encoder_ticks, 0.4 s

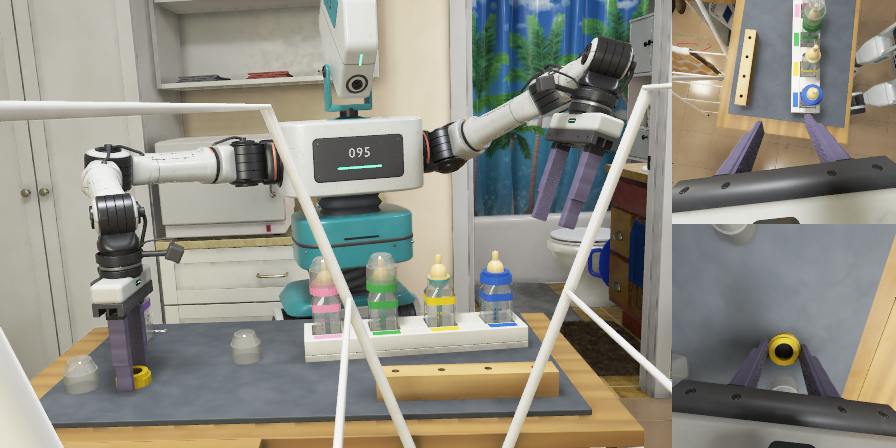R joints 98 66 -107 78 -85 82 -63, 488 -477 883, 0 0 -100, 96 -27 0, 52. L joints 118 30 -115 54 134 -90 111, 584 204 1095, 0 -34 -94, -100 1 0, 70. Torso joints 345. Base. Camera 1483 -352 1285, -96 21 -18, 22 97 -5
3166,2795,829,2936,1084,2977,1334,52,3393,2384,743,2657,3573,1027,3310,70,345,0,0,2048

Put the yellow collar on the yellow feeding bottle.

3194,2788,845,2973,1085,3015,1355,49,3392,2384,743,2657,3574,1027,3309,70,345,0,0,2048
